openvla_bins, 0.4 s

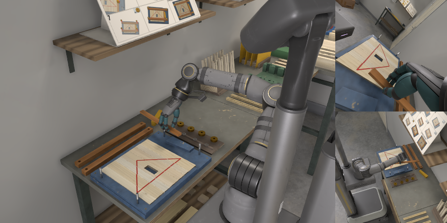R 9 58 1213, 0 84 54, -81 32 -49, 13, tips 12 27 104, 18 52 105, 4 53 105. Base. Camera 807, -1 -85 -53

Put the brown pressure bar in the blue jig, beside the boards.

162 171 119 128 95 108 2 128 128 128 128 128 128 128 128 128 128 128 128
